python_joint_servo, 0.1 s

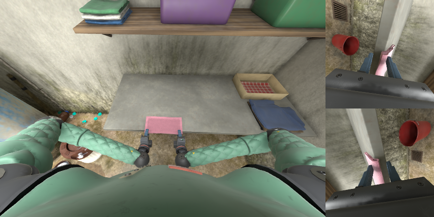R joints 37 44 -110 129 -42 -97 15, 428 -118 818, 92 -2 -39, -39 1 -92, 39. L joints 45 42 -119 129 -40 -97 20, 435 112 817, 92 -3 -39, 39 -1 92, 39. Torso joints 823. Base. Head 0 55. Camera 131 0 1571, 57 0 -82, 0 -100 0
right.servo_j([0.642, 0.761, -1.919, 2.253, -0.742, -1.689, 0.267])
right.gripper.move(0.039)
left.servo_j([0.793, 0.727, -2.078, 2.251, -0.695, -1.697, 0.342])
left.gripper.move(0.039)
torso.move(0.823)
base.move(0.000, 0.000, 0.000)
head.move(0.000, 0.960)

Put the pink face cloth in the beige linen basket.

right.servo_j([0.645, 0.763, -1.916, 2.261, -0.737, -1.690, 0.261])
right.gripper.move(0.034)
left.servo_j([0.796, 0.729, -2.075, 2.259, -0.691, -1.698, 0.336])
left.gripper.move(0.034)
head.move(0.003, 0.959)
